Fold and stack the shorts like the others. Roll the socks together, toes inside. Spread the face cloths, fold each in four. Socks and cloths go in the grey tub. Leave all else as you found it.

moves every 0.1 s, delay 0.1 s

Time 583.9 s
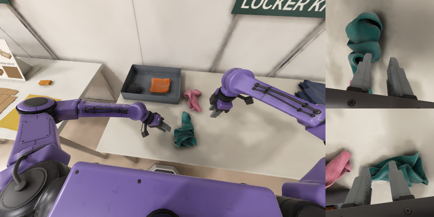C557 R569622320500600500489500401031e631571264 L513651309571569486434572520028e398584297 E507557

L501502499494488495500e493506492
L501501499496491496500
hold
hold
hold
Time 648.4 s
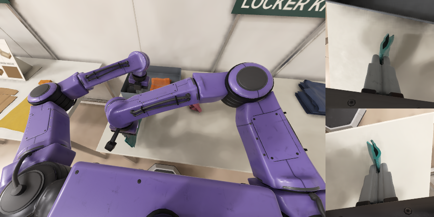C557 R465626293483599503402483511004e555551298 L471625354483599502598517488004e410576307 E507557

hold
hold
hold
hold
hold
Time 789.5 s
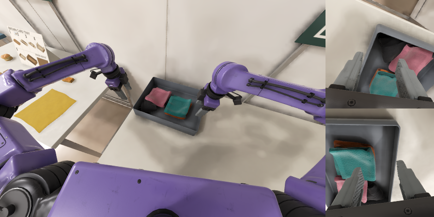C557 R552611317487599508482506402056e630557264 L457611342515599503517495598056e386560284 E507557

R533490474496496500500 L487490484497497501500
R528492477497497500504 L488491486497497501504
R523493481497497500500 L490493489497497501500
R517495486497497500500 L492494492498497500500
R511496491 L496497495498498500500
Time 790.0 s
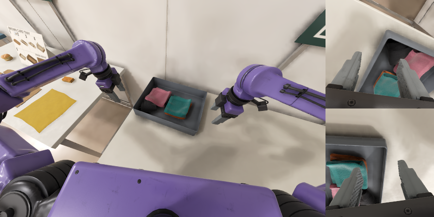C557 R564607307486599504487502401060e636560251 L452607336514599500513498599060e383560279 E507557

hold
hold
hold
hold
R500500500
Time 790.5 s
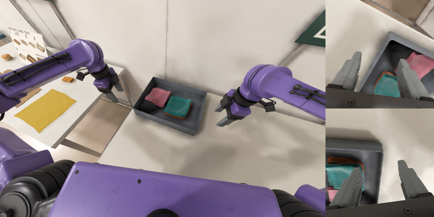C557 R566606305486599502488500401060e636560249 L451606335514599499511500599060e383560278 E507557

hold
hold
hold
hold
hold
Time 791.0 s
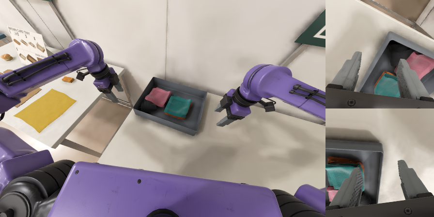C557 R566606306486599502488500401060e636560249 L451606335514599499511500599060e383560279 E507557

hold
hold
hold
hold
hold
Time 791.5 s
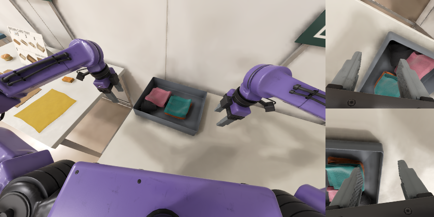C557 R566606306486599502488500401060e636560249 L451606335514599499511500599060e383560279 E507557

done
